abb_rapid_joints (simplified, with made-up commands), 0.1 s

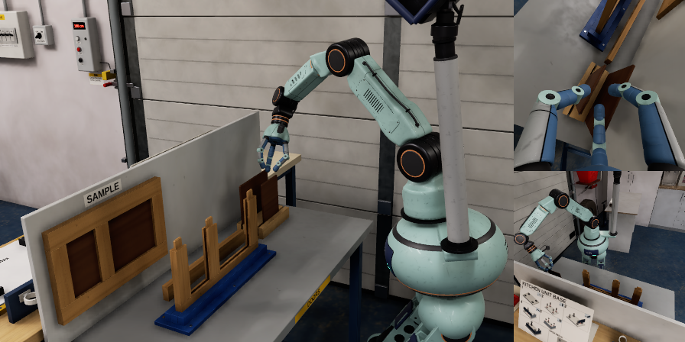R joints 41 35 85 39 75 -43, 460 -227 217, 16 56 -82, 97 -26 1, 31, tips 0 -23 146, 20 12 147, -20 12 147. Torso joints 273. Base. Camera 135 1544 839, 19 -92 -33, -98 -19 -4
MoveAbsJ [40.5,35.1,84.9,38.5,74.9,-43.5], v10, fine, tool0;
g_MoveTo 30.9;
Set_thumb [0.0,-23.3,146.4];
Set_index [20.3,11.7,146.6];
Set_middle [-20.4,11.6,146.6];
Set_torso [272.7];
Set_base [0.0,0.0,0.0];

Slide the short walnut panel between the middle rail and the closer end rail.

MoveAbsJ [39.9,35.0,85.4,38.4,74.3,-42.5], v30, fine, tool0;
g_MoveTo 31.4;
Set_thumb [0.0,-24.0,146.7];
Set_index [20.7,11.6,146.8];
Set_middle [-20.8,11.7,146.8];
Set_base [-0.2,0.1,0.0];
